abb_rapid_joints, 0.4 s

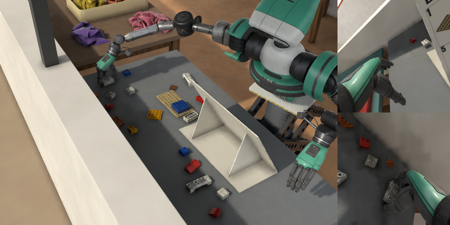R joints 106 83 -112 48 -49 46 134, 487 -715 14, 0 0 -100, 100 -8 0, 51, tips 15 2 124, 15 91 125, 6 44 74, -10 41 66, -21 39 60. L joints 13 64 23 127 62 -88 24, 472 364 148, 0 1 -100, -100 0 0, 96, tips 15 12 123, 21 -106 124, 4 -106 125, -13 -107 122, -28 -104 102. Torso joints 150. Base. Camera 1455 725 1189, -54 -56 -63, -72 70 0
T_ROB_R: MoveAbsJ [106.1,83.0,-112.1,48.0,-49.1,46.0,134.0], vmax, fine, tool0;
T_ROB_R: g_MoveTo 50.5;
T_ROB_R: Set_thumb [15.1,2.1,124.5];
T_ROB_R: Set_index [15.2,91.3,125.3];
T_ROB_R: Set_middle [5.9,43.8,74.4];
T_ROB_R: Set_ring [-10.2,40.7,65.9];
T_ROB_R: Set_little [-21.3,38.5,60.0];
T_ROB_L: MoveAbsJ [13.0,63.6,22.5,127.4,62.1,-88.2,24.0], vmax, fine, tool0;
T_ROB_L: g_MoveTo 96.0;
T_ROB_L: Set_thumb [15.1,12.0,123.1];
T_ROB_L: Set_index [21.1,-105.6,124.2];
T_ROB_L: Set_middle [4.0,-106.2,125.3];
T_ROB_L: Set_ring [-12.5,-106.9,121.5];
T_ROB_L: Set_little [-28.1,-104.4,102.2];
Set_torso [149.6];
Set_base [0.0,0.0,0.0];

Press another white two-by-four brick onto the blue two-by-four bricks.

T_ROB_R: MoveAbsJ [106.4,83.2,-111.9,48.2,-49.8,46.2,134.4], vmax, fine, tool0;
T_ROB_R: g_MoveTo 50.1;
T_ROB_R: Set_thumb [15.1,2.6,124.2];
T_ROB_R: Set_index [15.3,91.5,125.3];
T_ROB_R: Set_middle [5.8,43.1,73.8];
T_ROB_R: Set_ring [-10.2,40.6,66.0];
T_ROB_R: Set_little [-20.9,38.6,60.0];
T_ROB_L: MoveAbsJ [13.1,63.7,22.4,127.4,62.1,-88.2,24.0], vmax, fine, tool0;
